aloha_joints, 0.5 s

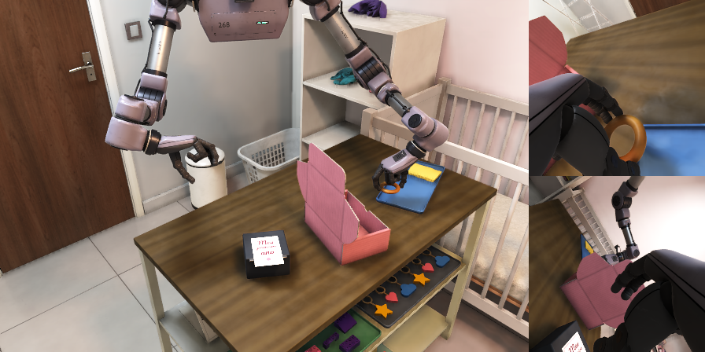R joints 21 16 94 84 -104 -97, 487 -163 1074, 23 52 -83, -46 80 38, 60, tips 15 9 125, 24 85 126, 5 84 125, -11 40 66, -27 38 60. L joints 4 36 75 72 -92 -106, 346 438 876, 0 1 -100, 9 100 1, 60, tips 15 -9 124, 24 -84 126, 5 -85 125, -12 -41 58, -27 -38 53. Torso joints 629. Base. Camera 1501 -103 1656, -85 9 -52, 12 99 -3
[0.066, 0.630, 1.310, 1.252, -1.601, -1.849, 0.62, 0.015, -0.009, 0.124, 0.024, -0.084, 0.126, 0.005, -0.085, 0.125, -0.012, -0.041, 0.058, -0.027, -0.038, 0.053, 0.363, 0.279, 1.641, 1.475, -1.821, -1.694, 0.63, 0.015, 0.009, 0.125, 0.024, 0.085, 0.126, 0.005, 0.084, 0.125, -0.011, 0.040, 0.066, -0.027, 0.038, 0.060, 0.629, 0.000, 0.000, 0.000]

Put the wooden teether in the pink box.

[0.004, 0.566, 1.617, 1.206, -1.538, -1.453, 0.47, 0.016, -0.024, 0.123, 0.023, -0.077, 0.125, 0.005, -0.077, 0.124, -0.011, -0.042, 0.056, -0.027, -0.039, 0.052, 0.362, 0.278, 1.643, 1.474, -1.821, -1.694, 0.63, 0.015, 0.009, 0.125, 0.024, 0.085, 0.126, 0.005, 0.085, 0.125, -0.011, 0.040, 0.066, -0.027, 0.038, 0.060, 0.629, 0.000, 0.000, 0.000]
